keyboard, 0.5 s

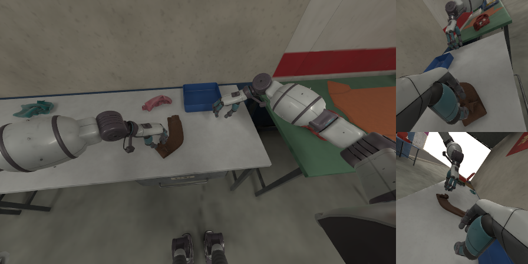R 139 565 527, -25 97 -1, -97 -25 1, 37, tips 22 29 153, 30 86 155, 6 87 154. L -202 585 348, 0 100 0, -73 0 -68, 22, tips 21 -37 153, 30 -79 155, 5 -79 155. Base. Head -6 54. Camera 1485, 0 81 58, 100 0 0

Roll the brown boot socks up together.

L> a15 f26 s13 i2 l3 z2 thumb 0 1 0 middle 0 -1 0
